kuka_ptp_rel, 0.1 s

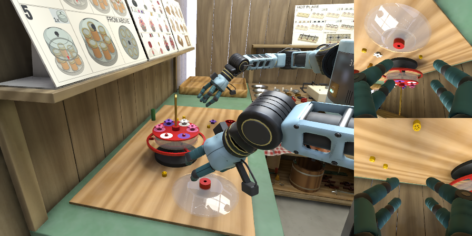R joints 63 77 -65 120 -115 52 118, 541 -265 146, 63 23 -74, -34 94 0, 40, tips 19 -28 131, 19 28 131, -19 28 131, -19 -28 131. L joints 121 90 -126 122 -76 47 65, 466 262 146, 43 -51 -74, 77 64 0, 60, tips 19 38 131, 19 -38 131, -19 -38 131, -19 38 131. Torso joints 648. Base. Camera 426 691 427, 23 -90 -36, -97 -24 -1

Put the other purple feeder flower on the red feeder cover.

R: PTP_REL {A1 -1.21, A2 1.82, A3 -0.48, A4 1.98, A5 -2.78, A6 -0.61, A7 3.69}
R: GRIP(40.0)
L: PTP_REL {A1 0.00, A2 0.07, A3 0.00, A4 0.01, A5 0.02, A6 0.02, A7 -0.06}
L: GRIP(60.2)
